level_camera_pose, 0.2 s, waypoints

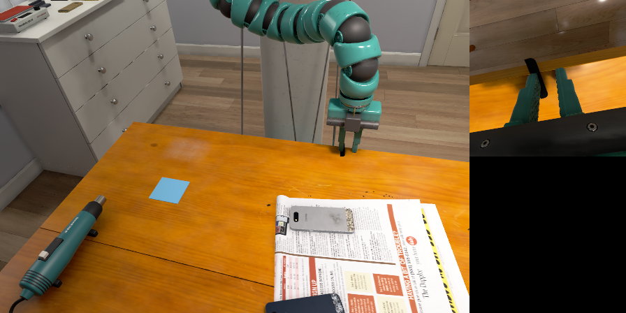R 225 554 638, 0 100 0, 96 0 -29, 20. Camera 1316, -7 66 75, 100 10 0
R556638410500600500596500471020

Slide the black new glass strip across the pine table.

R558639409501600500595499469019
